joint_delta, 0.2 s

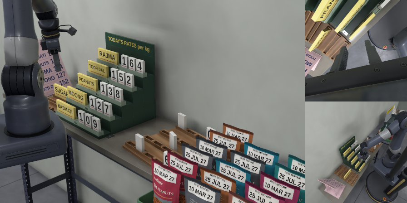R joints -60 13 109 -5 54 76, 243 285 230, 11 3 -99, -22 -97 -5, 40. Torso joints 498. Base. Camera -165 -1448 762, 40 84 -37, 90 -43 -2

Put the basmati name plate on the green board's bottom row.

R459448465481580310500 B500500500
